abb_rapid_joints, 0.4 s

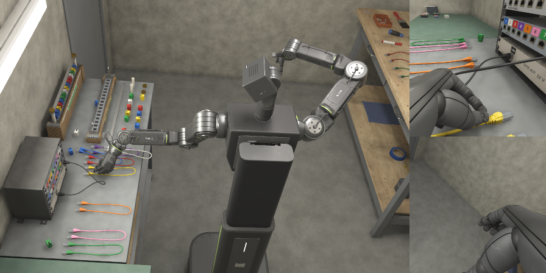R joints 127 44 -112 108 82 -69 65, 545 -160 353, 0 0 -100, 100 0 0, 81, tips 13 -10 103, 18 89 104, 3 90 105, -11 90 102, -24 88 86. L joints 34 6 92 92 -75 -57 110, 120 691 35, -2 69 -73, 100 3 0, 0, tips 12 -34 105, 14 -42 105, 6 -37 59, -8 -34 52, -18 -34 47. Torso joints 813. Base. Camera -1159 343 1588, 70 -7 -71, -2 -100 8
T_ROB_R: MoveAbsJ [126.5,44.4,-112.4,108.1,82.2,-68.6,65.3], vmax, fine, tool0;
T_ROB_R: g_MoveTo 80.6;
T_ROB_R: Set_thumb [12.5,-10.3,103.3];
T_ROB_R: Set_index [17.8,89.0,104.3];
T_ROB_R: Set_middle [3.3,89.6,105.3];
T_ROB_R: Set_ring [-10.6,89.9,102.2];
T_ROB_R: Set_little [-23.7,87.8,85.8];
T_ROB_L: MoveAbsJ [33.7,6.1,92.5,92.4,-74.8,-57.4,110.5], vmax, fine, tool0;
T_ROB_L: g_MoveTo 0.0;
T_ROB_L: Set_thumb [12.3,-33.6,104.7];
T_ROB_L: Set_index [14.1,-42.3,105.2];
T_ROB_L: Set_middle [5.6,-36.6,58.5];
T_ROB_L: Set_ring [-8.2,-34.3,51.9];
T_ROB_L: Set_little [-17.9,-33.8,46.9];
Set_torso [812.6];
Set_base [0.0,0.0,0.0];

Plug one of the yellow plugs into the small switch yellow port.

T_ROB_L: MoveAbsJ [33.4,8.9,92.5,87.8,-76.1,-57.4,113.0], vmax, fine, tool0;
T_ROB_L: g_MoveTo 3.4;
T_ROB_L: Set_thumb [12.2,-25.0,104.7];
T_ROB_L: Set_index [12.6,-52.9,106.1];
T_ROB_L: Set_middle [5.6,-36.6,61.3];
T_ROB_L: Set_ring [-8.2,-34.6,54.1];
T_ROB_L: Set_little [-17.7,-33.9,47.6];
Set_base [0.0,-0.1,0.0];
